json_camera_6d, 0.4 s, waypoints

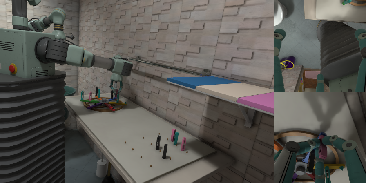R -163 7 1395, -8 97 22, 89 17 -43, 10, tips 0 -9 144, 13 6 145, -15 6 146. L -518 -247 1213, -10 96 24, 93 18 -32, 142, tips 0 82 147, 71 -41 147, -71 -41 147. Base. Camera 1279, 10 -96 -25
{"right": {"position": [-0.163, 0.007, 1.395], "rotation": [0.457, -0.159, 0.875, 0.885, 0.174, -0.431], "gripper": 0.010, "thumb": [0.000, -0.009, 0.144], "index": [0.013, 0.006, 0.145], "middle": [-0.015, 0.006, 0.146]}, "left": {"position": [-0.518, -0.247, 1.213], "rotation": [0.358, -0.193, 0.914, 0.928, 0.181, -0.325], "gripper": 0.142, "thumb": [0.000, 0.082, 0.147], "index": [0.071, -0.041, 0.147], "middle": [-0.071, -0.041, 0.147]}, "base": [0.000, 0.000, 0.000]}

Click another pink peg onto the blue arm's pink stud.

{"right": {"position": [-0.153, -0.036, 1.370], "rotation": [0.490, -0.152, 0.858, 0.868, 0.174, -0.465], "gripper": 0.032, "thumb": [0.000, -0.022, 0.146], "index": [0.022, 0.013, 0.146], "middle": [-0.021, 0.012, 0.146]}, "left": {"position": [-0.518, -0.247, 1.211], "rotation": [0.359, -0.195, 0.913, 0.928, 0.181, -0.326], "gripper": 0.142, "thumb": [0.000, 0.082, 0.147], "index": [0.071, -0.041, 0.147], "middle": [-0.071, -0.041, 0.147]}, "base": [0.000, 0.000, 0.000]}
